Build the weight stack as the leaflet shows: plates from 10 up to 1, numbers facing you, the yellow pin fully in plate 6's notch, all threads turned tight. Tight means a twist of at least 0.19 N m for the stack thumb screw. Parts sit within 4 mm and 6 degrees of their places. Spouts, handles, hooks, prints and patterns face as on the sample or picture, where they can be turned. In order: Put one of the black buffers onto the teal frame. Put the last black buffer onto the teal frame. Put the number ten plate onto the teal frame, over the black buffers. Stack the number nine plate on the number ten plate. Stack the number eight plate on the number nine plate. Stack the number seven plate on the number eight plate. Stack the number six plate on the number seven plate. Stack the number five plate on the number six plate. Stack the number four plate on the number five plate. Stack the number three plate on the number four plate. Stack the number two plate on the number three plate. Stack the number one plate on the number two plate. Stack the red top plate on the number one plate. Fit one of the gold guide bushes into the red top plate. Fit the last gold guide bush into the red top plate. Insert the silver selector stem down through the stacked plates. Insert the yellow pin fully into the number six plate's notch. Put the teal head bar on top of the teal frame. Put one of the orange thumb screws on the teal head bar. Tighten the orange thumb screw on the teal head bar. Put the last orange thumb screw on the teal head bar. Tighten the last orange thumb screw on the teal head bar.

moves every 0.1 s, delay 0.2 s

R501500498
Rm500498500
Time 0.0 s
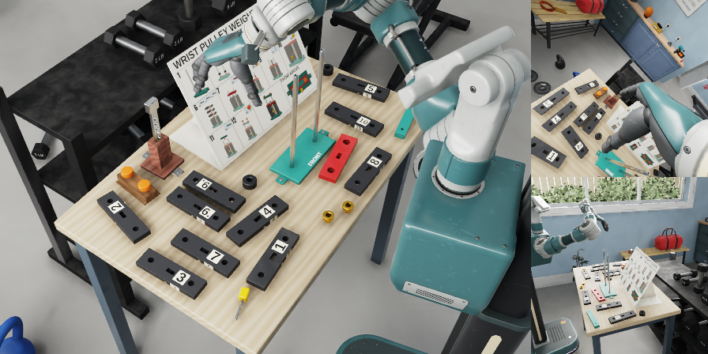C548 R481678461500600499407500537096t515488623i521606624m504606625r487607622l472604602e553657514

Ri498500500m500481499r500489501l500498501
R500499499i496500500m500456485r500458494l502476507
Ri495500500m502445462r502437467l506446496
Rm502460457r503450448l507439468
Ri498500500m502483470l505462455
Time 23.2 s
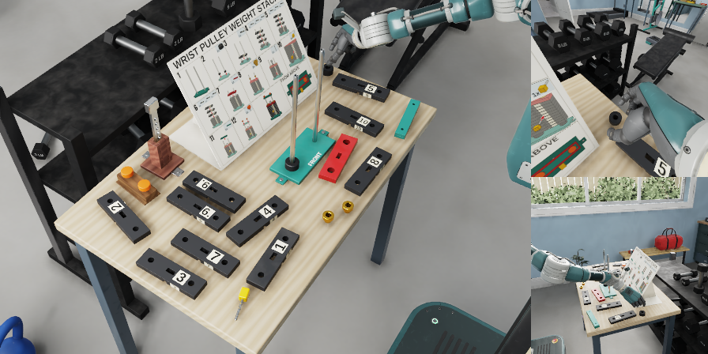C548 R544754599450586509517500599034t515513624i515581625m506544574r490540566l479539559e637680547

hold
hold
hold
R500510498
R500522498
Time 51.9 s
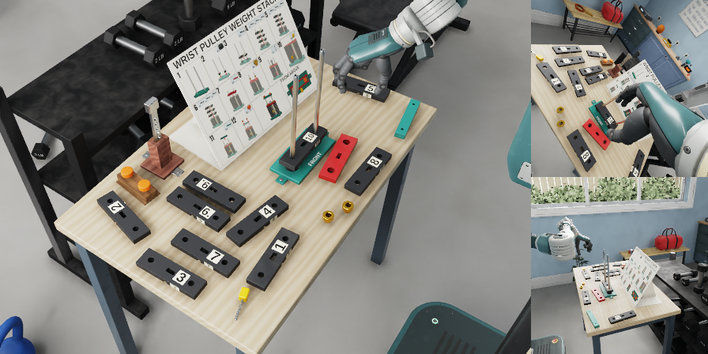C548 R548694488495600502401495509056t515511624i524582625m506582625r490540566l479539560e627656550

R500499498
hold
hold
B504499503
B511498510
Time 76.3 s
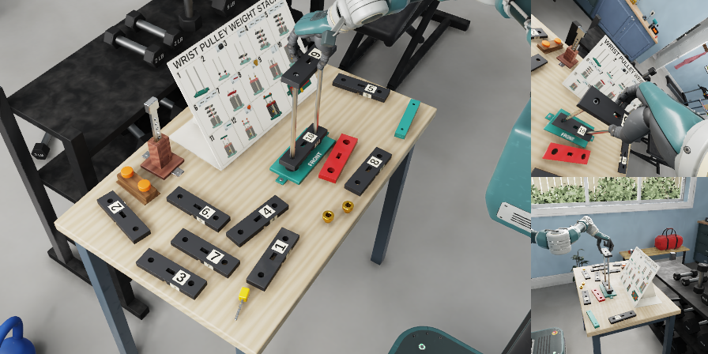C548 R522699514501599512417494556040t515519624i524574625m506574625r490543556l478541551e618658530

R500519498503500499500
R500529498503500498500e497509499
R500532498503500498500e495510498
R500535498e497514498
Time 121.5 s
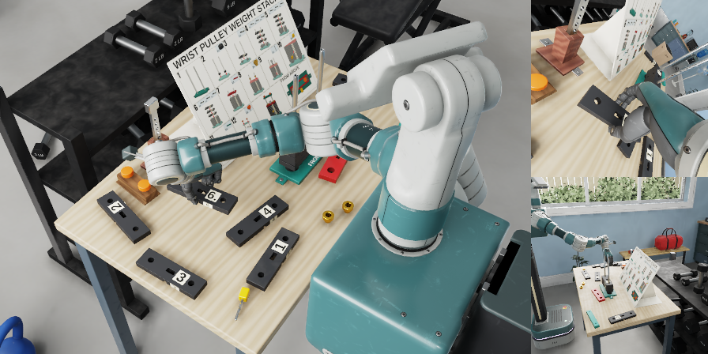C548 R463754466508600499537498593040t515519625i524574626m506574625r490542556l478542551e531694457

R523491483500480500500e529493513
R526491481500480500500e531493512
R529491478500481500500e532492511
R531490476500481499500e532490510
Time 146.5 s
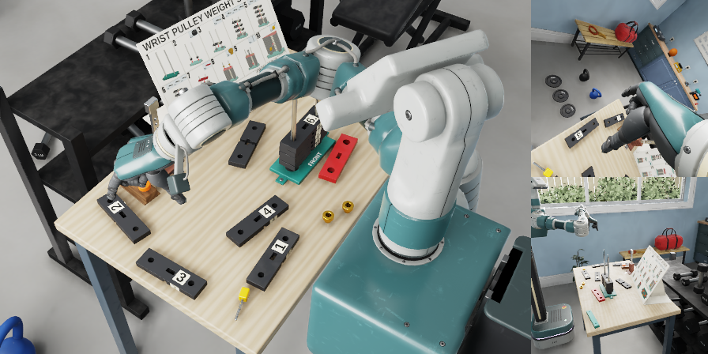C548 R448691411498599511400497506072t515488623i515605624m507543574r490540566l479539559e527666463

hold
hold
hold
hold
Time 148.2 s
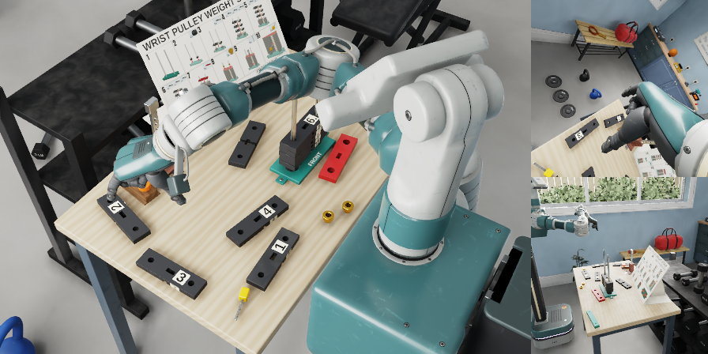C548 R448692411498599511400497506071t515488623i515604624m507543574r490540566l479539559e528666464

R515528542504504499500t500514501i500488500
R515530543504504499500i500491500
R515530543505504500500
R516530543505504499500t500503498
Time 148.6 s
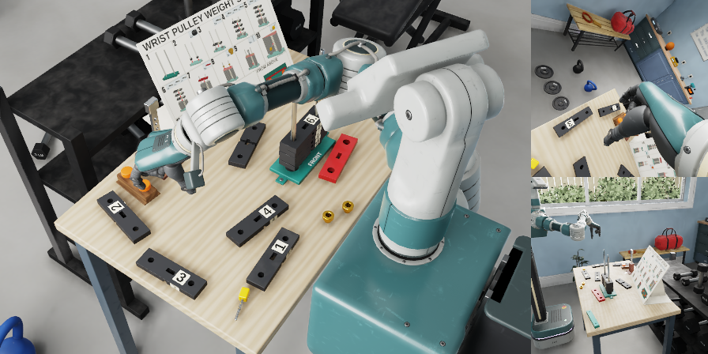C548 R454704429500599517401498511047t515503626i515586625m507543574r490540566l479539559e544671468

R516530544505504499500t500504500i499500500e536501503
R515530544504504499500t500507500i500491499m500500499r500500499l500500499
R515529543504503499500t500502500i500499500m499500500r500501500l500501500
R516530543505503499500t500503500
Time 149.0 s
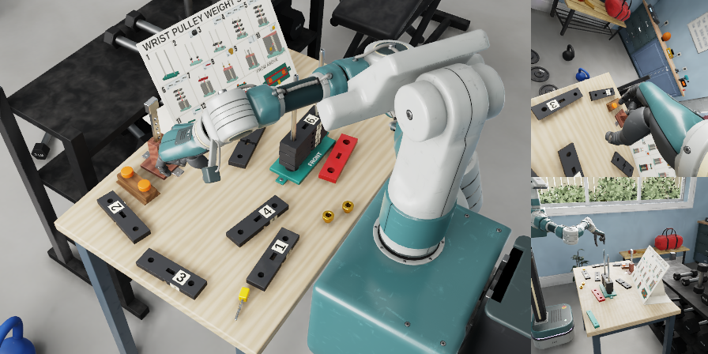C548 R460716448502597523401498516040t515508625i515581625m507543574r490540566l479539559e559672469

R516529543505504500500m500500501r500500501l500500501
R515529543504504499500
R515529543504504499500
R515530543505504499500
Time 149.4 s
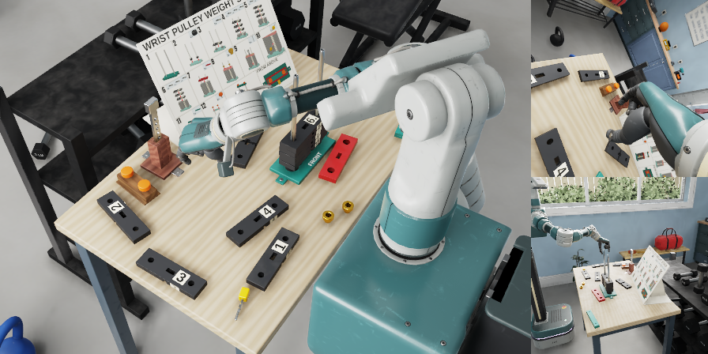C548 R467729467505596528402499521037t515510625i515582626m506543574r490540566l479539560e569673468

R516530544505504499500
R515529543504504499500e506501499
R515529543504504499500
R515529544505503499500
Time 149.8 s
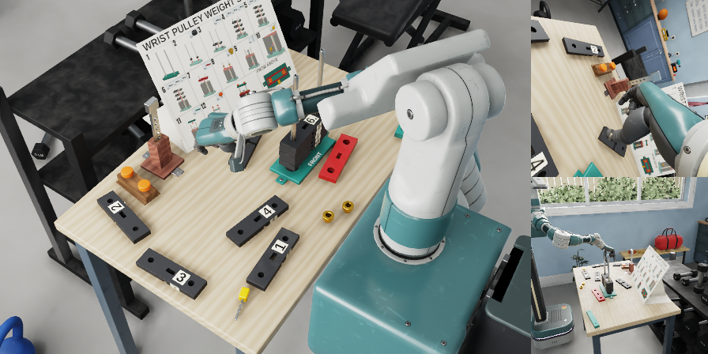C548 R473742486508594533404499527037t515511625i515582626m506543575r490540566l479539560e573675467

R515529542505503498500
R513524536504503499500
R510518527503503499500
R506509514
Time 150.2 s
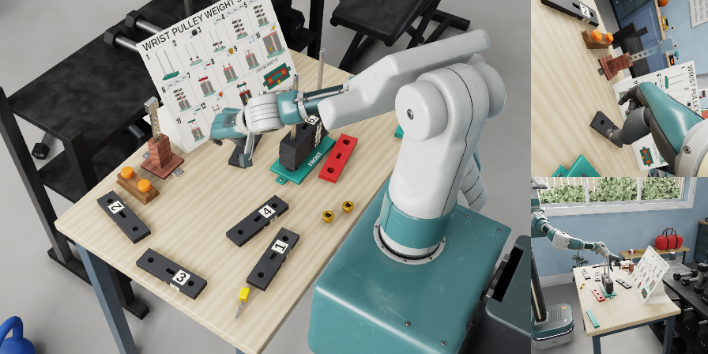C548 R479754504512592538405499531037t515511625i515582626m506543575r490540566l479539560e572677467

R502502504
hold
hold
hold
hold
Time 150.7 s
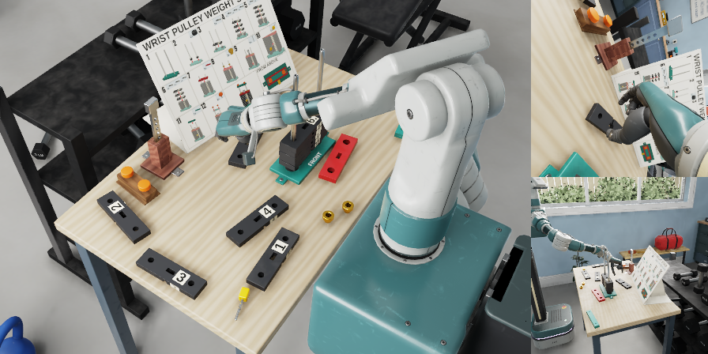C548 R480756509513591539406499533037t515511625i515582626m506543575r490540566l479539560e572678467

R500499499
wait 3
R500512498
R500524497
R500529497
R499523498
R500519498
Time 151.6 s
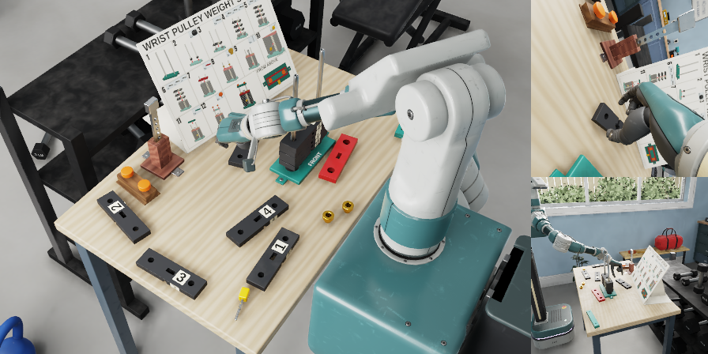C548 R480766508513591539406500533037t515511625i515582626m506543575r490540566l479539560e570683466

R501515498
R501509499
R500503498
hold
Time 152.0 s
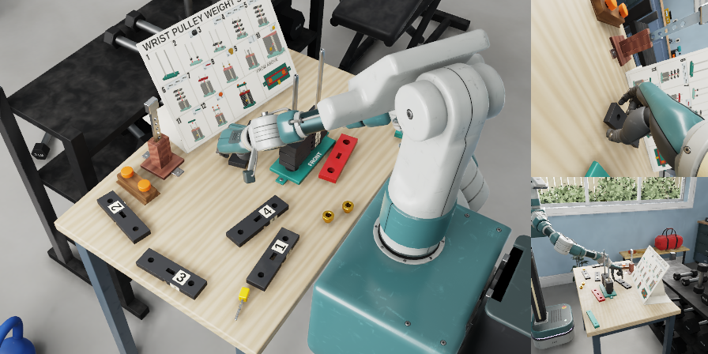C548 R480771508513591539406499533037t515511625i515582626m506543575r490540566l479539560e568686464

hold
Rt500502500i500497500
Rt500505500i500495500
hold
Rt500504500i500495500
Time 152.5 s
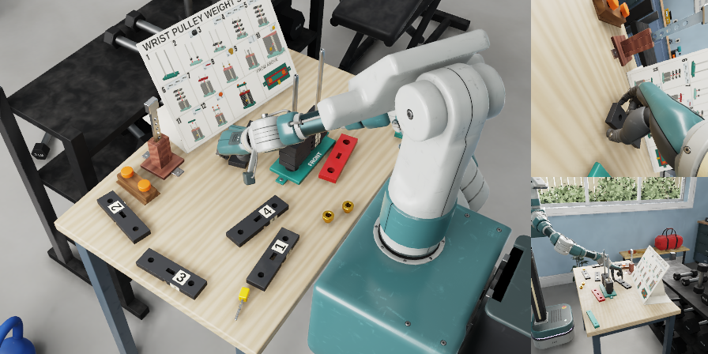C548 R480771508513591539406499533032t515514625i515578626m506543575r490540566l479539560e568686464

Rt500504500i500495500
Rt500504500i500499500
Rt500504500
Rt500506499i500493499m500500499r500500499l500500499
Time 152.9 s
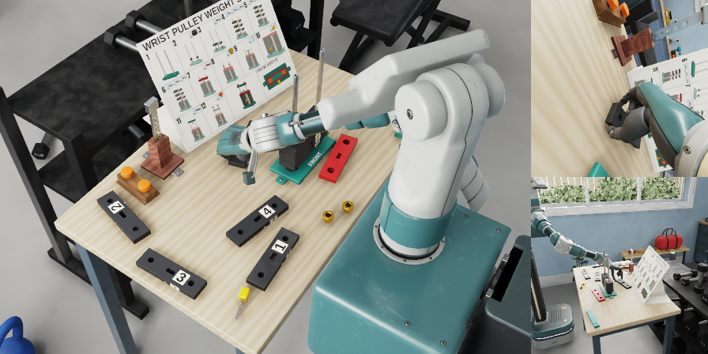C548 R480771508513591539406499533028t515517625i515576626m506543575r490540566l479539560e568686464

Rt501517497i502480496m500500497r500500497l500500498
R500499499t502527493i504469491l501500497
Rt502530491i504468489m500500497r500500497
Rt502532490i504467489m500500497r500500497l501501497
Ri504468489m500500497r500500497
Rm500500497r500500497l500500498
Rm500500497r500500497l500500498
hold
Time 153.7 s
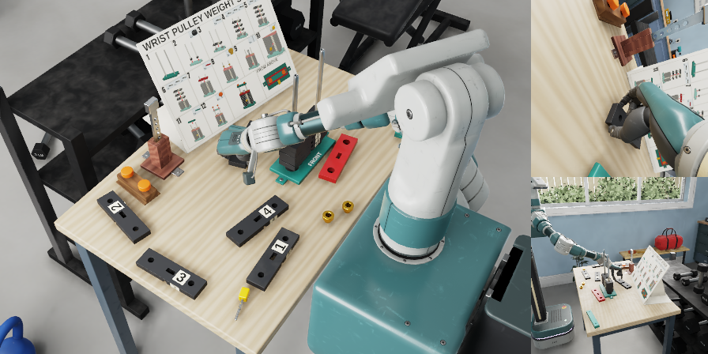C548 R480772508513591539405500533025t515519624i514573625m506544568r490540561l479540555e567686464

Rm500500497r500501497l500501498
hold
R501498499
Rm500501498r499501499l500501499
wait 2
R499496495r500502499l500501499
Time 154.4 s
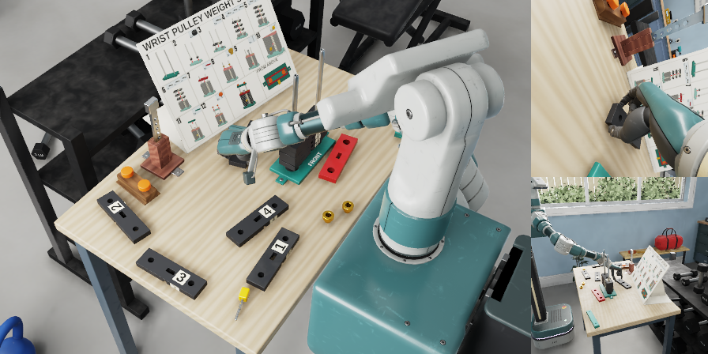C548 R480771508513591539405500533025t515519624i514573625m506544563r490542557l478541552e568686464

R497495491
R495493484499500501500e499497501
R493492478e500496501
R491490472498500501500
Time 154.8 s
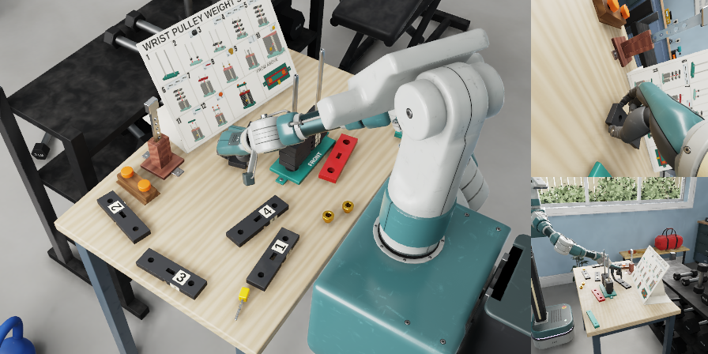C548 R479770504513591538406499533025t515519624i514573625m506545563r490543556l478542551e568686464

R489489468496500502500
R487487465494500502500
R488487464494500502500
R487487462493500503500
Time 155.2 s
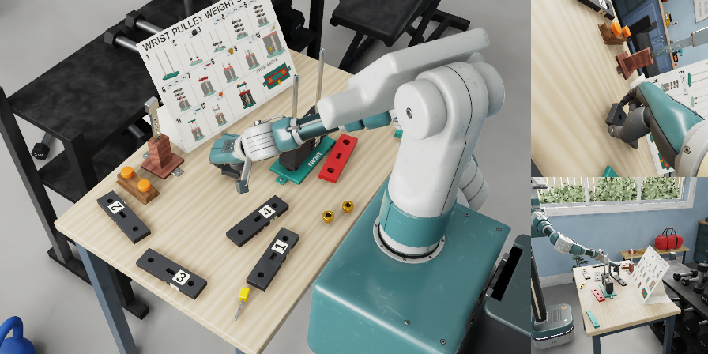C548 R475767493511594534406500533025t515519624i514573625m506545563r490543556l478542551e568685465

R488487462493500503500
R488485463493500502500
R488484465494500502500
R490481470494500503500e496496502
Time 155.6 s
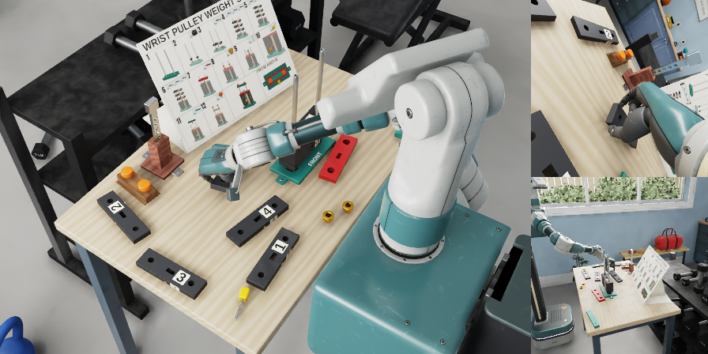C548 R470762477508597524405500533025t515519624i514573625m506545563r490543556l478542551e567686465

R492479475493500503500e498493503
R495477484493500502500e501491503
R498476491493500502500e504490503
R501475502494500503500e509486504
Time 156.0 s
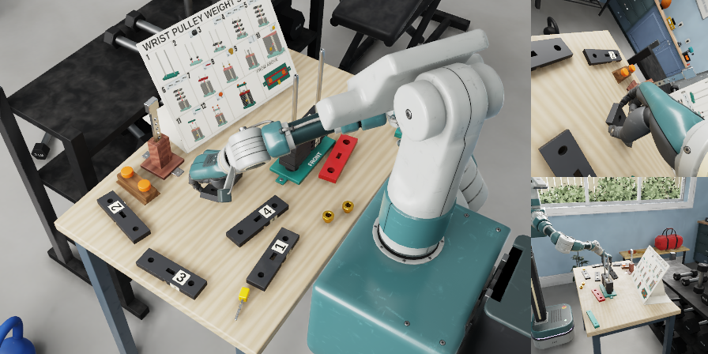C548 R466754466504599513405500533025t515519624i514573625m506545563r490543556l478542551e567684465

R504475510494500503500
R507476518495500502500
R508477522495500502500
R509480526496500502500
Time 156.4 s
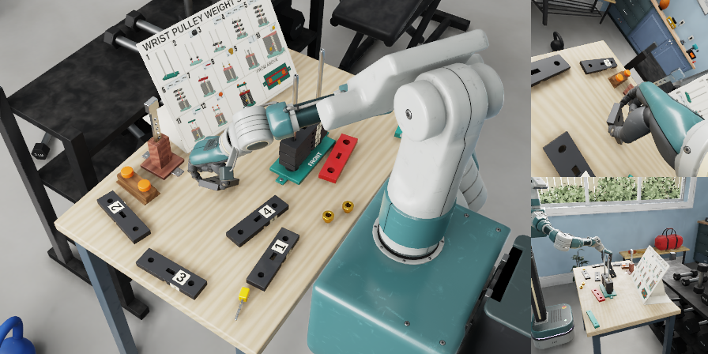C548 R468745470501600505405499532025t515519624i514573625m506545563r490543556l478542551e571678467

R510483528496500501500
R511486529t501532490
R511489528
R510492527
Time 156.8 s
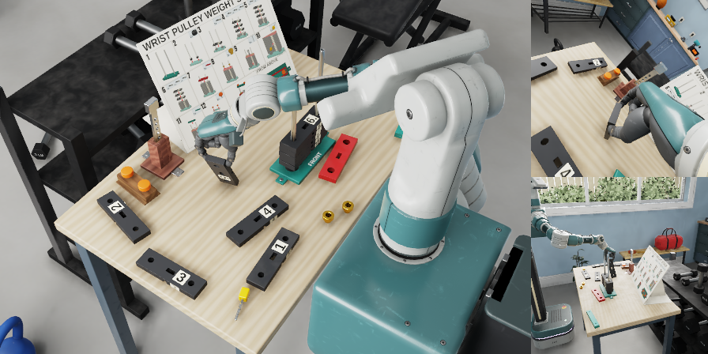C548 R471739482499600499405500532025t515519624i514573625m506545563r490543556l478542551e576673467

R509494524
R507496518
R505496512
R503497505
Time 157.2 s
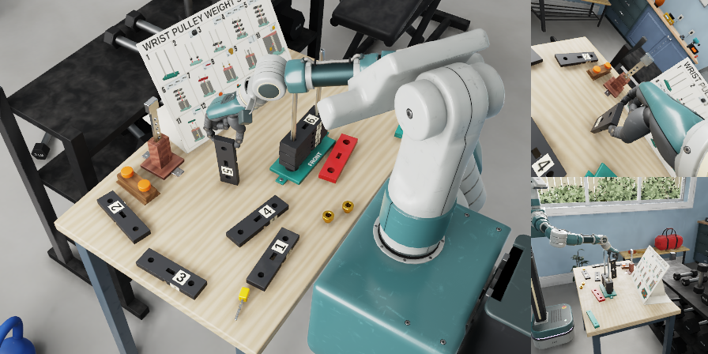C548 R475737492499600499405500532025t515519624i514573625m506545563r490543556l478542551e578671467

R501496501
hold
hold
hold
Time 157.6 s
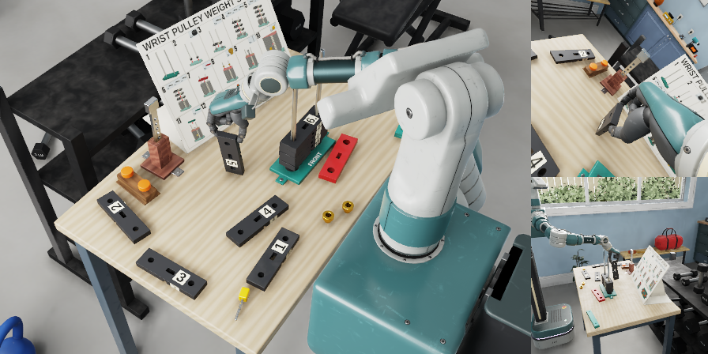C548 R476737494499600500405500532025t514519624i514573625m506545563r490543556l478542551e578671467

hold
R500497498
hold
R500497497
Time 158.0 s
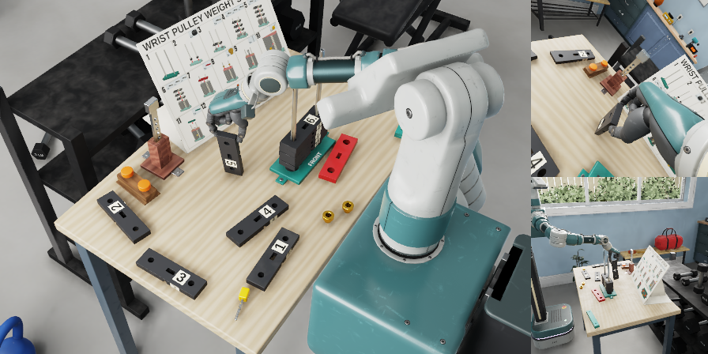C548 R476737494499600500405500533025t514519624i514573625m506545563r490543556l478542551e578671467

hold
hold
hold
R500487498
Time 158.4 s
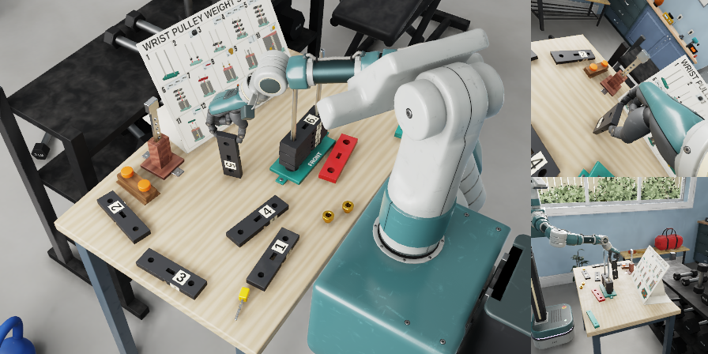C548 R476737494499600500405500532025t514519624i514573625m506545563r490543556l478542551e578671467

R499477498500501500500
R496467499500505501500
R492464499500509500500
R486456499500513500500e488490504
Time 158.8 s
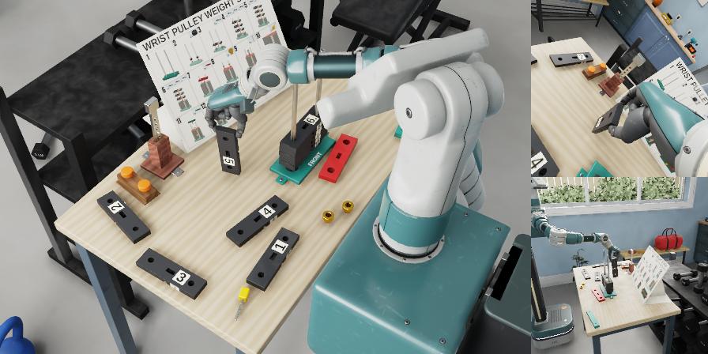C548 R475728494499600499407499537025t514519624i514573625m506545563r490543556l478542551e578669467

R483452498499517500500
R484452498499519501500
R486456497499519501500
R488459496500519501500
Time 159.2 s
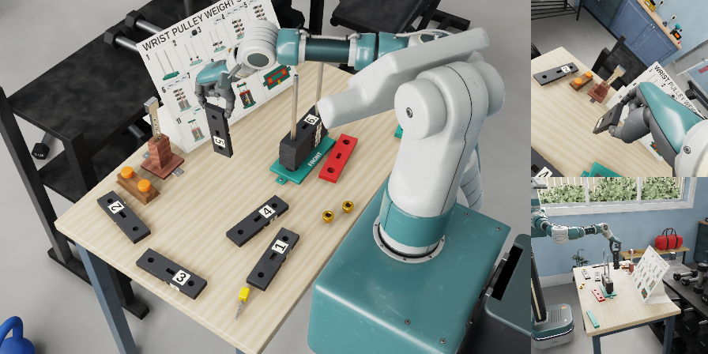C548 R468710494498600498419500558025t514519624i514573625m506545563r490543556l478542551e573666469

R489461495500519501500
R491466494499519501500
R492470492499519501500
R494477491500519500500
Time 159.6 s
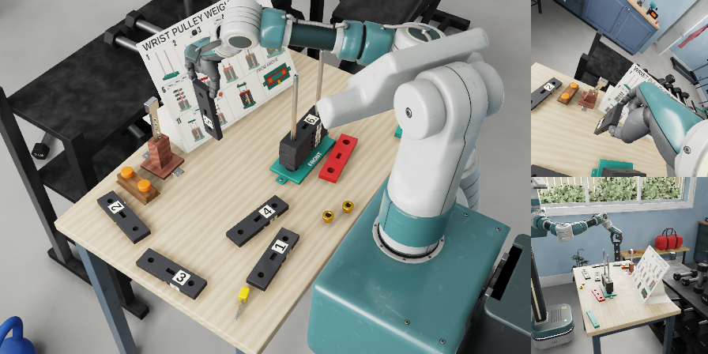C548 R464697493496600498435499576025t514519624i514573625m506545563r490543556l478542551e565663470

R496483491500519500500e481493501
R497489491500519501500
R498491491500519501500
R498497490499519501500
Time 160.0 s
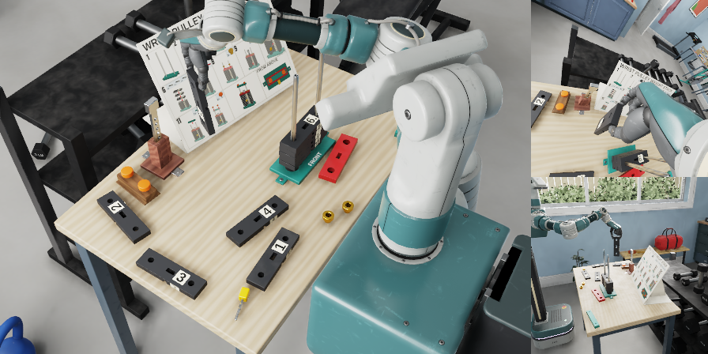C548 R462691490494600498459499591025t514519624i514573625m506545563r490543556l478542551e557661470

R497503489499519501500
R496510489500519501500
R495515490500519501500
R494520491500519501500
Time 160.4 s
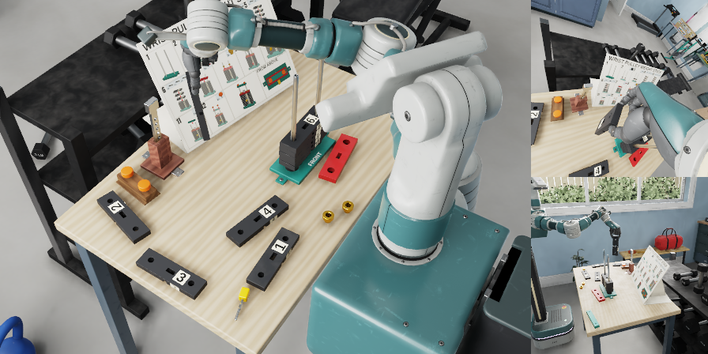C548 R460694486491600499489500599025t514519624i514573625m506545563r490543556l478542551e550663470

R492522491500518501500
R489525492500518501500
R486528493500519501500e473512491
R482532495501519500500e469513488
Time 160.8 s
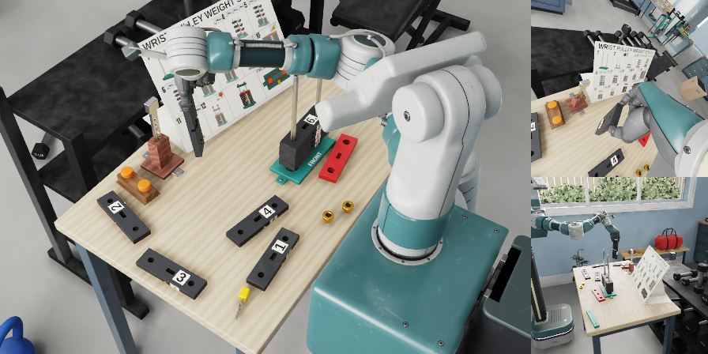C548 R457703483490599501513500599025t514519624i514573625m506545563r490543556l478542551e541668467

R479534496501519501500e464517484
R476536497501519501500e463517481
R475535498501519501500
R476532499501517501500
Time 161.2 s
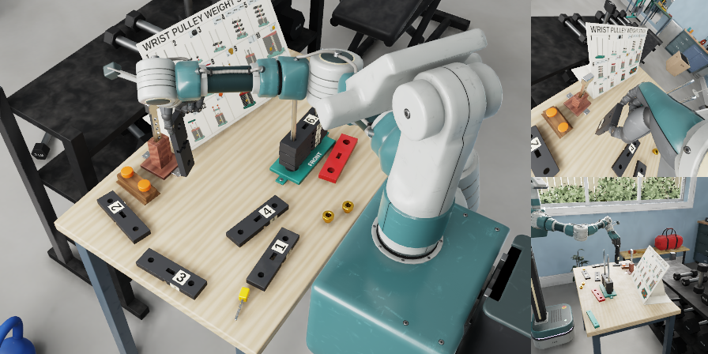C548 R448718483489599504540500592025t514519624i514573625m506545563r490543556l478542551e526674461

R478528500501515501500
R485522500501510501500
R493516499
R498512499
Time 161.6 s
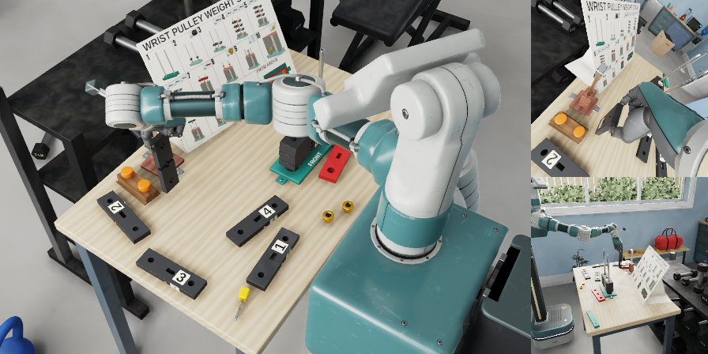C548 R438733483490599507559500581025t514519624i514573625m506545563r490543556l478542551e512680451

R500511499500500500500
R499506498
hold
hold
